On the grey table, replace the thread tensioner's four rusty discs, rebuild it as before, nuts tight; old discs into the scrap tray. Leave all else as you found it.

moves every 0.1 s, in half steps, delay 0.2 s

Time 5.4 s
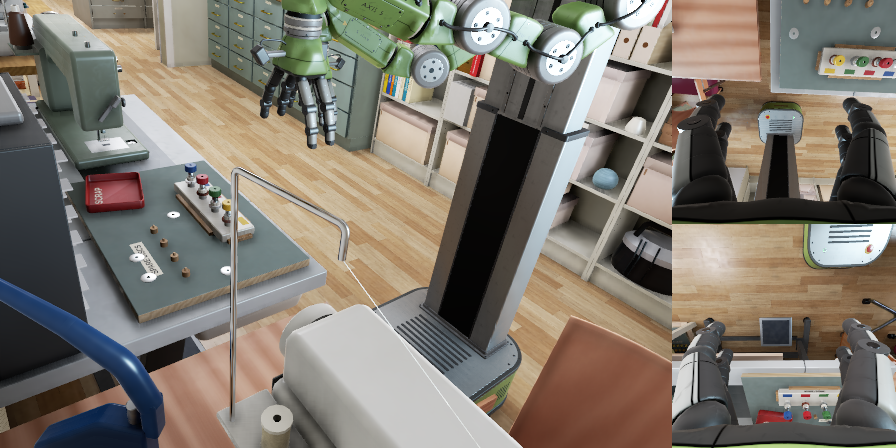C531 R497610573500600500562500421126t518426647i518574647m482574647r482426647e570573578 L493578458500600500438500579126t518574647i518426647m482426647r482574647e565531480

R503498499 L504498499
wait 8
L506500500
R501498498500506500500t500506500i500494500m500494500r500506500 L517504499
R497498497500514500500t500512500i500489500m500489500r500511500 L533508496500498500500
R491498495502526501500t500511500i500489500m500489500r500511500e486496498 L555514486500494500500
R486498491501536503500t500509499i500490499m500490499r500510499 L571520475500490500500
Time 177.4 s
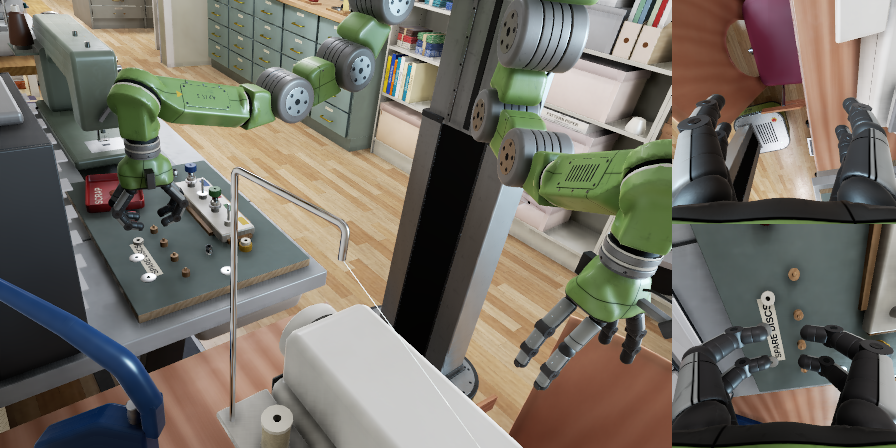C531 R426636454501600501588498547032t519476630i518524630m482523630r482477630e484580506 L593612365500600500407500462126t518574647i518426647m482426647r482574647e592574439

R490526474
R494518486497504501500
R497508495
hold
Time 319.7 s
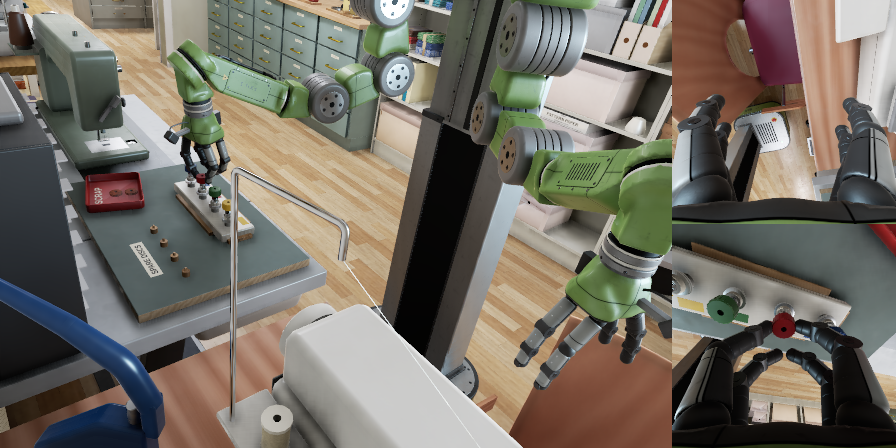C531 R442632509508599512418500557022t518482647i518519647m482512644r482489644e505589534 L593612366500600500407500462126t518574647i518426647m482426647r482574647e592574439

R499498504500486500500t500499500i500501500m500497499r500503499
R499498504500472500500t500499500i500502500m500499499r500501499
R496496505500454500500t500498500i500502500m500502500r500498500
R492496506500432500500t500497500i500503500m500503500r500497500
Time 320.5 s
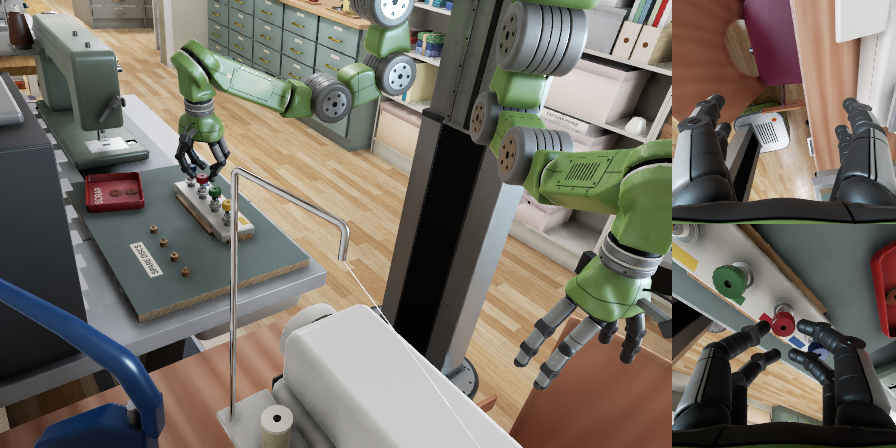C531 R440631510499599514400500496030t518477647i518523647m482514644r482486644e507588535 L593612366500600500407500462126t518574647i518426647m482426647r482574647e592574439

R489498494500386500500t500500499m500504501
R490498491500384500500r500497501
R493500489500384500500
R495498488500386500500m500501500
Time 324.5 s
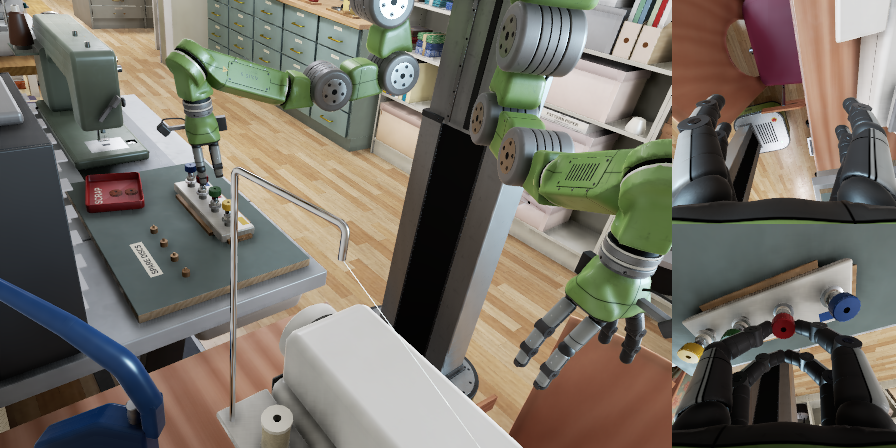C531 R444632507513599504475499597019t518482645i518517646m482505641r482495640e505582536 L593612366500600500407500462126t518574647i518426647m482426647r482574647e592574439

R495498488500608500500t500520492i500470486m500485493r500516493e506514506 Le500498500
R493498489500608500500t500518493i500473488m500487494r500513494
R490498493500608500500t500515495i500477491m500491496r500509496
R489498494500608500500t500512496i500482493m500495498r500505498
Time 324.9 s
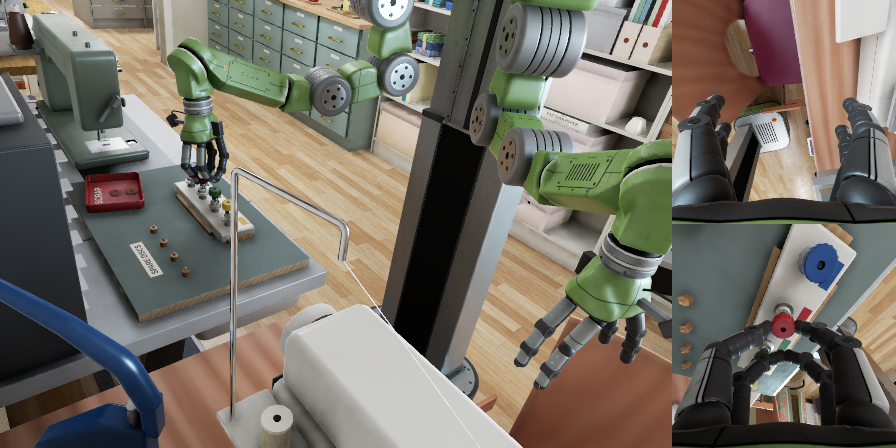C531 R444632503512599493551500586019t518482646i518517646m482506642r482495642e506586537 L593612366500600500407500462126t518574647i518426647m482426647r482574647e592574439

R488498498500608500500t500509497i500486495m500499500r500501500
R487500500500608500500t500507498i500490497m500502501r500498501
R487500502500608500500t500505499i500492498m500504502r500496502
R488500505500606500500t500504499i500494498m500505502r500495502
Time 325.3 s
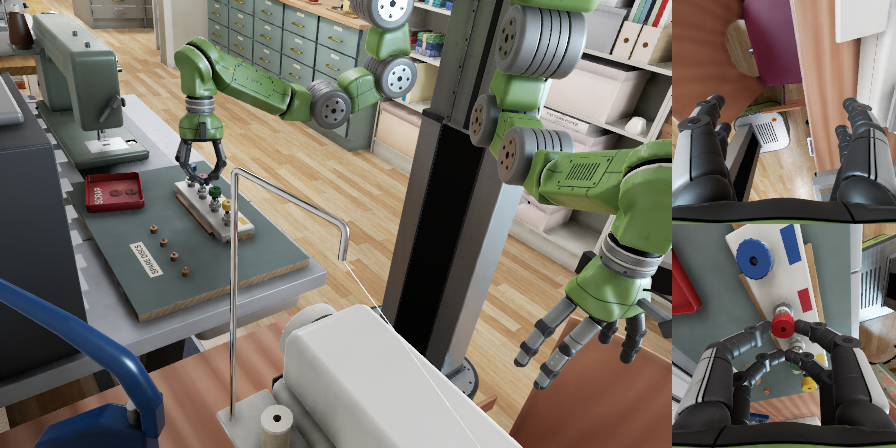C531 R441632501503599486598500522020t518482646i518518646m482507643r482494643e507594537 L593612366500600500407500462126t518574647i518426647m482426647r482574647e592574439

R489500509500606500500t500503499i500495499m500505502r500494502
R490500511500608500500i500496499m500505501r500495501
R492500512500608500500t501502499m500504501r500496501
R493500515500608500500i500496499
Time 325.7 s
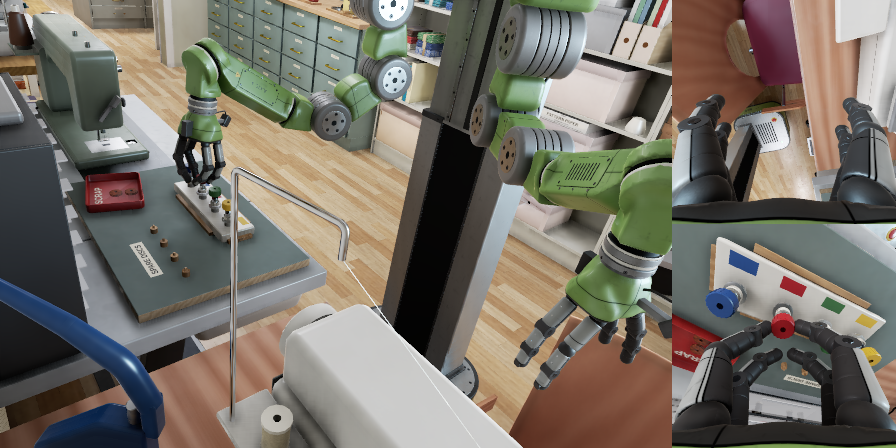C531 R437632502491599489577500436022t518481647i518518647m482512645r482489645e508602537 L593612366500600500407500462126t518574647i518426647m482426647r482574647e592574439

R495500515500608500500i500497499e497500495
R499500516500606500500t500505498i500493497m500497499r500503499e501486496 Le500500500
R503500518500606500500t500508497i500489496m500494497r500506497
R505500516500608500500t500508497i500486495m500492497r500508497
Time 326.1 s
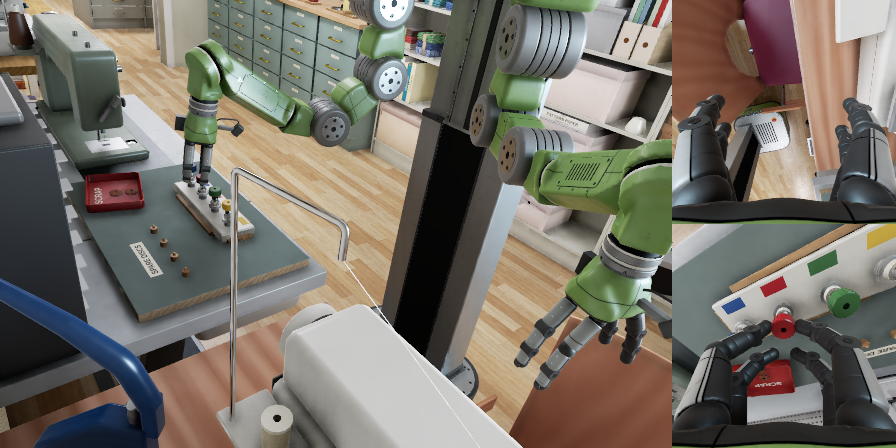C531 R436632505486599498515500401022t519480647i518519647m482515646r482486646e507603536 L593612366500600500407500462126t518574647i518426647m482426647r482574647e592574439

R506500514500608500500t500509497i500484494m500492497r500508497
R508500513500606500500t500509497i500483494m500494498r500506498
R511498510499606502500i500485495m500497499r500503499
R514498509499608502500t500507498i500487496m500500501r500500501
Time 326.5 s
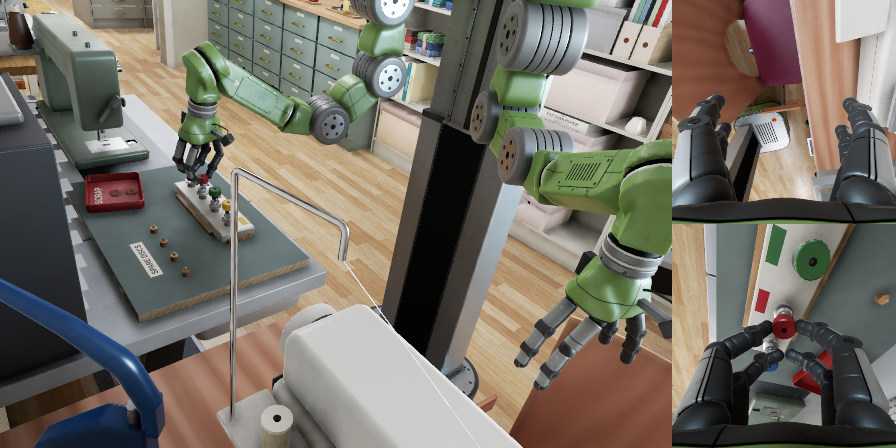C531 R437632508489599509439500421021t518482646i518519646m482508643r482493643e506602535 L593612365500600500407500462126t518574647i518426647m482426647r482574647e592574439

R515500507498608499500t500506498i500490497m500502501r500497501
R515500505498606499500t500504499i500492498m500504502r500496502
R515500500500604500500t500503499i500493498m500505501r500495501
R513500500500590500500t500502499i500494498m500505501r500495501
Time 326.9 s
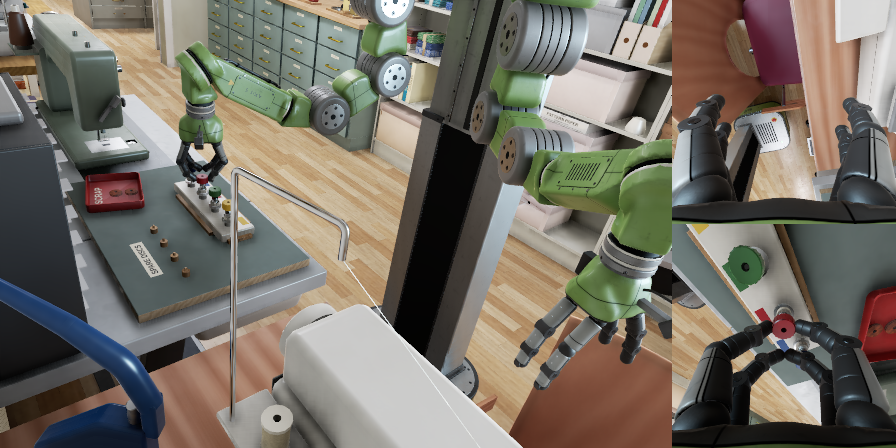C531 R440632510499599514400500491021t518482646i518518647m482508643r482493643e506595534 L593612366500600500407500462126t518574647i518426647m482426647r482574647e592574439

R511500499500570500500i500495498m500504501r500496501
R506500500500540500500t500504499i500493498m500501500r500499500
Rt500507498i500488496m500495498r500506498
Rt500512496i500481493m500488495r500513495
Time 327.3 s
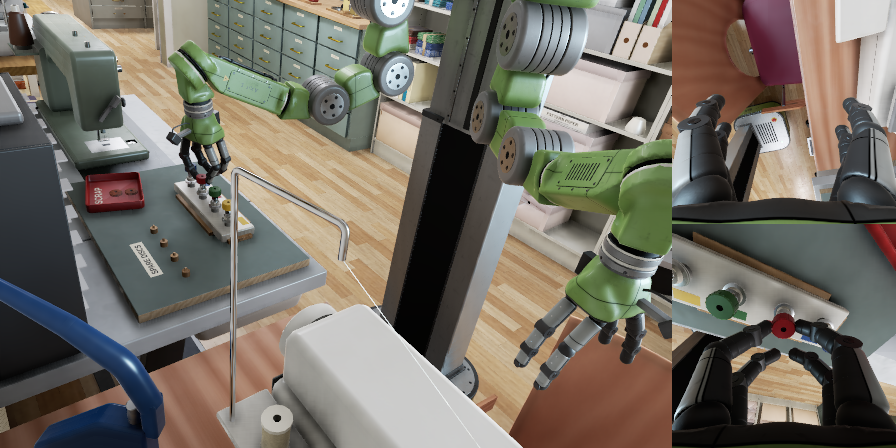C531 R442632509508599512416500554022t518481646i518519647m482513645r482487645e505589534 L593612366500600500407500462126t518574647i518426647m482426647r482574647e592574439

Rt500515495i500478491m500485494r500515494
Rt500511496i500484494m500493497r500507497
R501500503500496500500t500503499i500495499m500501501r500499501
R501500503500490500500t500499500i500501500m500505501r500495501
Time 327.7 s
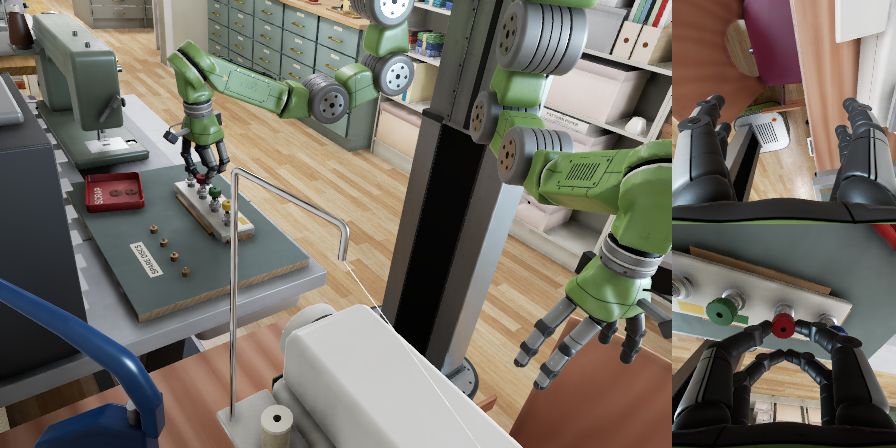C531 R443632509508599511420500560020t519482646i518518646m482507642r482495642e505589534 L593612366500600500407500462126t518574647i518426647m482426647r482574647e592574439

R499498504500476500500t500498500i500502500m500505501r500495501
R496498505500462500500t500498500i500502500m500505501r500495501
R494496504498442499500t500497500i500502500m500504501r500496501
R491494503500424500500i500502500m500504501r500496501
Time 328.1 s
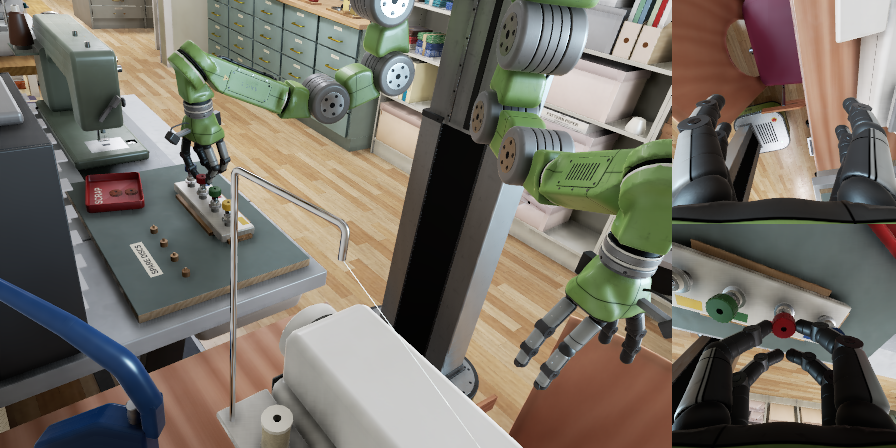C531 R442632509507599512415500552024t519480647i518520647m482510643r482491643e505589534 L593612366500600500407500462126t518574647i518426647m482426647r482574647e592574439

R489494503500408500500t500499500r500497500
R487494502500398500500m500504501r500495501
R487496500500394500500m500505501r500493501
R489498496499394502500m500506502r500493502
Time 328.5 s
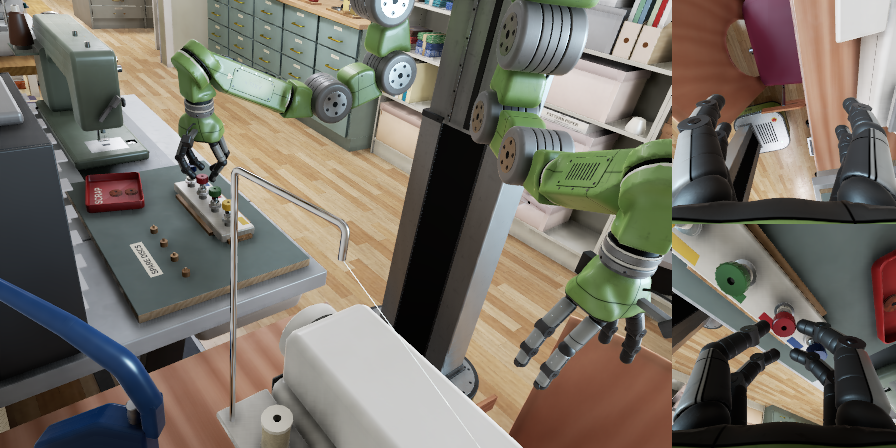C531 R440631510500599514400500500029t519478647i518522647m482515644r482487644e507588535 L593612366500600500407500462126t518574647i518426647m482426647r482574647e592574439

R490500493498394499500
R490498491500394500500m500504501r500497501
R493498489500394500500r500498501
R497500489500392500500
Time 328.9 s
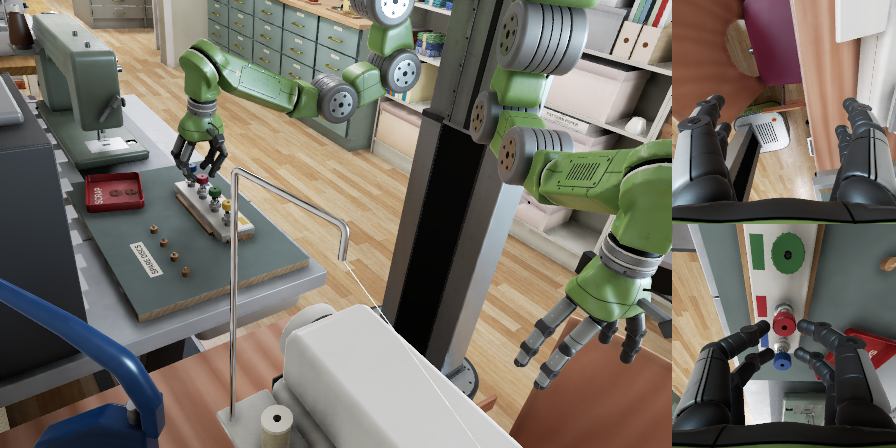C531 R437631508489599508439500421029t519478647i518522647m482521646r482479646e510589537 L593612366500600500407500462126t518574647i518426647m482426647r482574647e592574439

R499500489500392500500
R502500488500394500500
R504498489500394500500
R507500490500394500500
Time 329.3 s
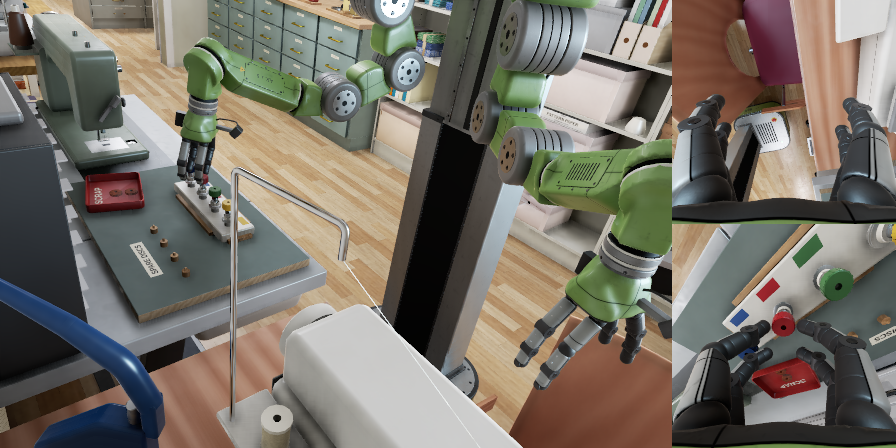C531 R436631505486599499506500400029t519478647i518522647m482523646r482478647e512588538 L593612366500600500407500462126t518574647i518426647m482426647r482574647e592574439

R511500493498394499500e497500503
R513500494500392500500e494502500
R513498494500392500500e490496499
R513498498500392500500e488492498
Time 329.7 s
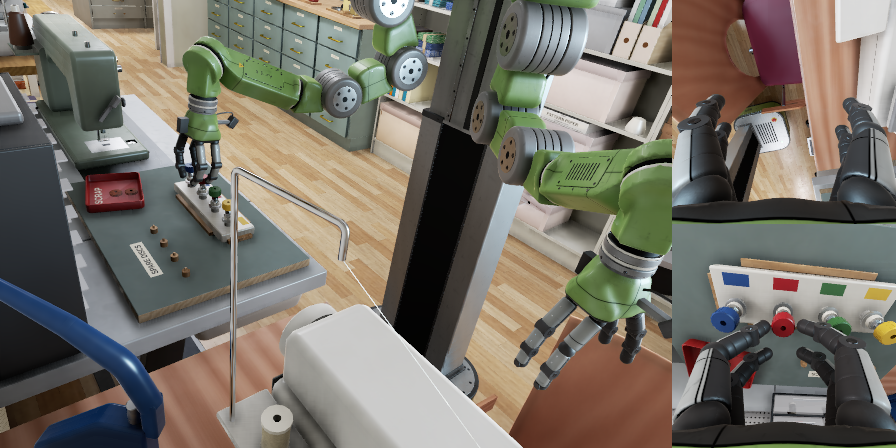C531 R437631502491599489576500435029t519478647i518522647m482523646r482478647e512587539 L593612366500600500407500462126t518574647i518426647m482426647r482574647e592574439

R514500502500394500500
R515498505500394500500e487492496
R515498507500392500500e485496495
R512500508500392500500
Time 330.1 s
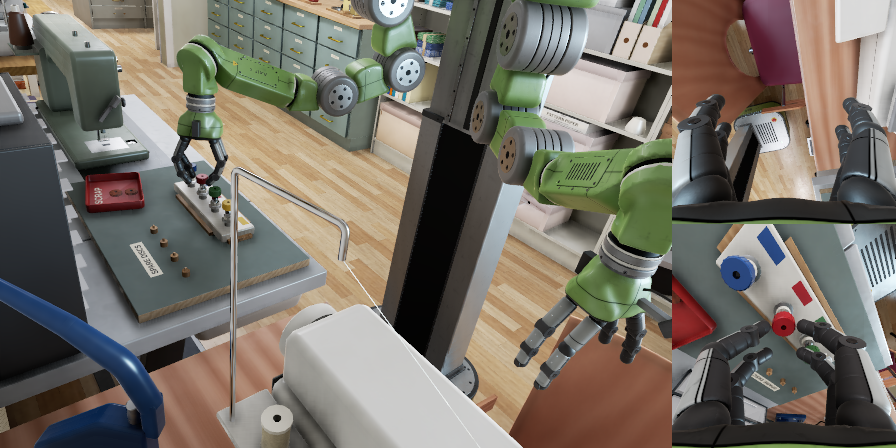C531 R441631501503599487598500521029t519478647i518522647m482523646r482478647e509584538 L593612366500600500407500462126t518574647i518426647m482426647r482574647e592574439

R511500510500392500500e487484494
R510498514500392500500e489492494
R506498514500392500500
R503500516500392500500e494490494
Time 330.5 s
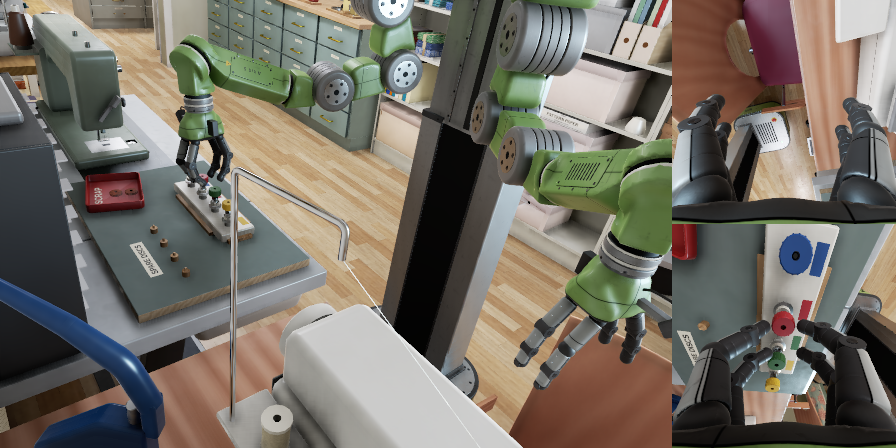C531 R444631503512599493552500586029t519478647i518522647m482523646r482478647e506582537 L593612366500600500407500462126t518574647i518426647m482426647r482574647e592574439

R501502517500392500500e496502494
R500504515500396500500
R496504511500410500500
R497504510500430500500e501496498
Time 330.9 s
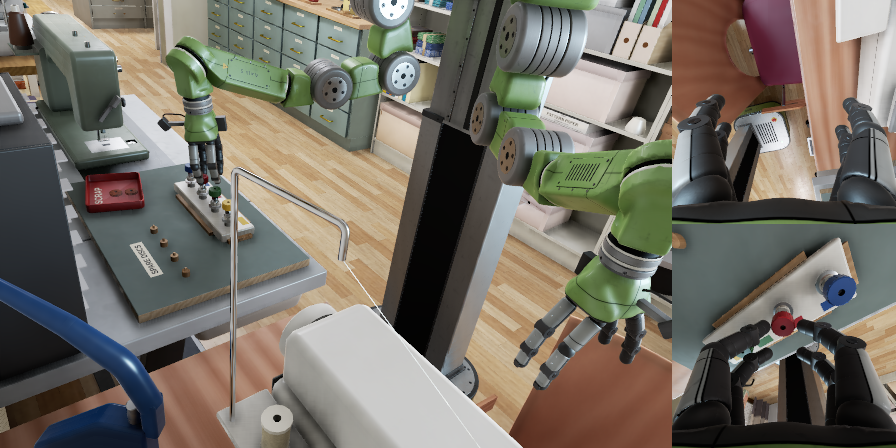C531 R444631506513599503483500599029t519478647i518522647m482523646r482478647e506581536 L593612366500600500407500462126t518574647i518426647m482426647r482574647e592574439

R498502508500460500500e501504498
Re498502499
hold
hold
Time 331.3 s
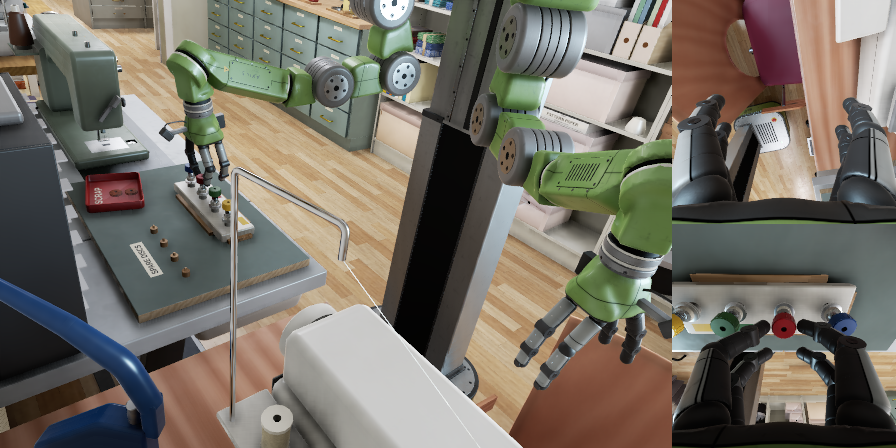C531 R443632508510599509436500577029t519478647i518522647m482523646r482478647e506580535 L593612366500600500407500462126t518574647i518426647m482426647r482574647e592574439

R502498501500504500500t500503500i500497500m500498500r500503500
R503498499498510499500t500505500i500494500m500495500r500506500
R503500499498522499500t500505500
R504500499500536500500t500504500i500499500m500495500r500505500
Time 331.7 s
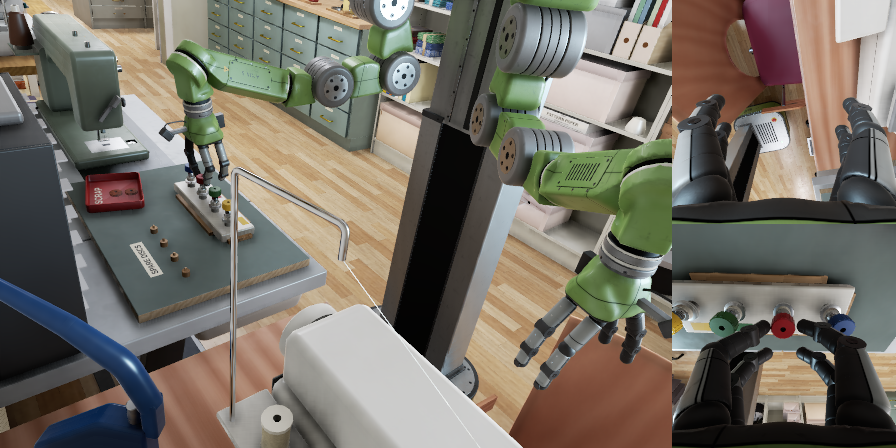C531 R443632508510599509436500577028t519478647i518522647m482522646r482478647e506579535 L593612366500600500407500462126t518574647i518426647m482426647r482574647e592574439

R506500496500556500500t500508497i500487495m500490497r500511496
R504500493500576500500t500524489i500465482m500469484r500532483
R503500490500592500500t500534479i500451466m500457470r500543468
R499498489500602500500t500530483i500457473m500471481r500528480e501514504
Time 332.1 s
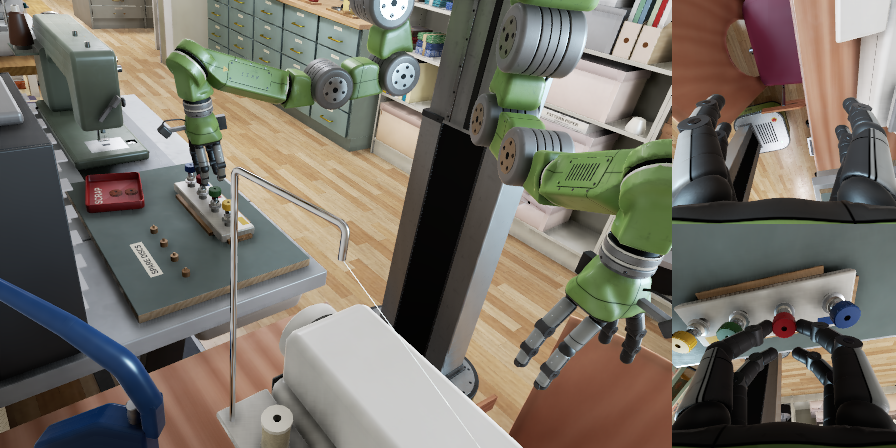C531 R444632507513599505460500592022t519482647i518520647m482516646r482486646e506581536 L593612366500600500407500462126t518574647i518426647m482426647r482574647e592574439

R497498489500606500500t500526487i500463479m500478487r500522487e503506505
R495498490500608500500t500523488i500466481m500481489r500518489e504518506 Le500498500
R492498491500608500500t500522490i500468484m500483491r500517491
R490498493500608500500t500521491i500470485m500484492r500515492
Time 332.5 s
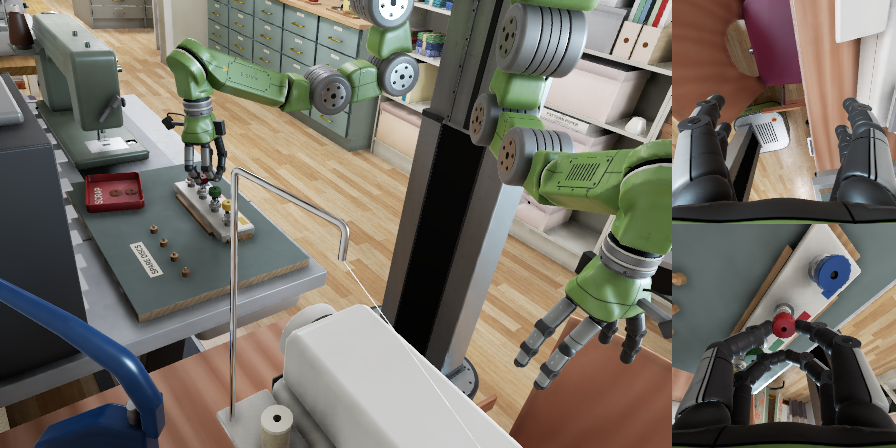C531 R444632504513599496533500595019t518483646i518518646m482506642r482496641e506584536 L593612365500600500407500462126t518574647i518426647m482426647r482574647e592574439

R489498494500608500500t500520491m500485492
R488498498500606500500i500471486r500514492
R487498500500606500500t500519491i500473487m500487493r500513493
R488498505500608500500
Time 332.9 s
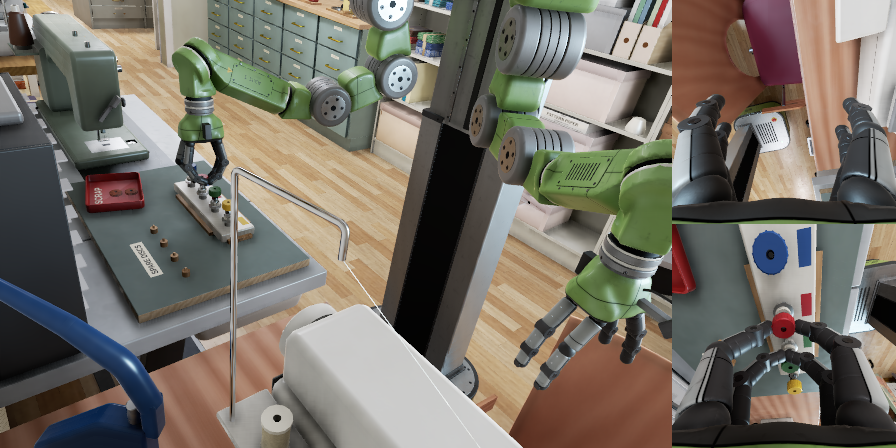C531 R441632501505599487595500531019t518483646i518517646m482506642r482496642e507595537 L593612366500600500407500462126t518574647i518426647m482426647r482574647e592574439

R487498506500608500500t500518492i500474488m500488494r500512494
R489498509500608500500t501519491m500487493r500513493
R490498511500608500500i500473487
R494498513500606500500
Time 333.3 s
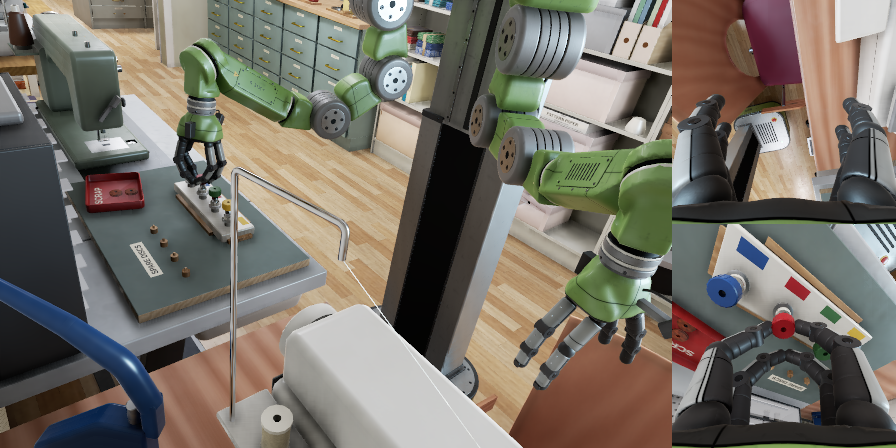C531 R438632501495599487593500462019t518482646i518518646m482506642r482496642e507600537 L593612365500600500407500462126t518574647i518426647m482426647r482574647e592574439

R495498515500606500500
R499498516501608498500t500520491i499471486m500485492r500515492e500498494
R501498517501608498500t500521490i499470485r500515491
R503498516500606500500m500484491
